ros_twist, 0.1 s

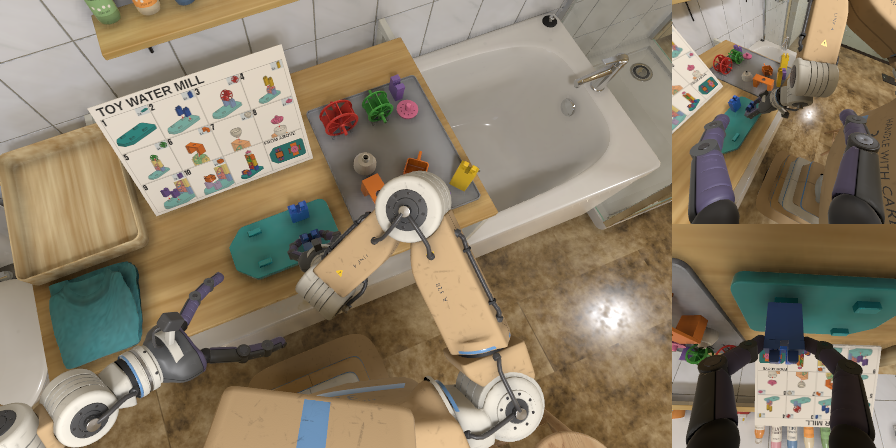R 426 -133 941, 64 0 -77, 0 100 0, 37, tips 0 -27 145, 0 26 146. L 275 16 1215, 25 -82 -52, -89 -40 21, 126, tips 0 75 146, 0 -74 147. Base. Camera 141 -80 1880, 30 -12 -95, -37 -93 0

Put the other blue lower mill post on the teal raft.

right_twist: {linear: {x: 0.001, y: 0.000, z: -0.022}, angular: {x: 0.00, y: 0.00, z: 0.00}}
right_gripper: {position: 0.022}
right_thumb: {thumb_x: 0.000, thumb_y: 0.000, thumb_z: 0.000}
right_index: {index_x: 0.000, index_y: 0.000, index_z: 0.000}
left_twist: {linear: {x: 0.000, y: 0.000, z: 0.000}, angular: {x: 0.00, y: 0.00, z: 0.00}}
left_gripper: {position: 0.126}
left_thumb: {thumb_x: 0.000, thumb_y: 0.000, thumb_z: 0.000}
left_index: {index_x: 0.000, index_y: 0.000, index_z: 0.000}
cmd_vel: {linear: {x: 0.000, y: 0.000}, angular: {z: 0.00}}
